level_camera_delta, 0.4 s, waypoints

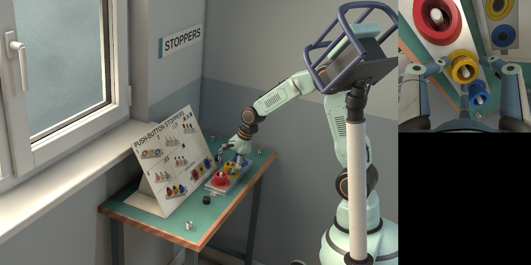R 178 945 1614, -26 96 10, -15 -14 98, 62, tips 0 -39 146, 34 20 146, -34 20 146. Base. Camera 997, 2 44 90, 100 -5 0

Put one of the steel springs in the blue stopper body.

R506480503500500500501t500501500i500500500m500500500 B500500500
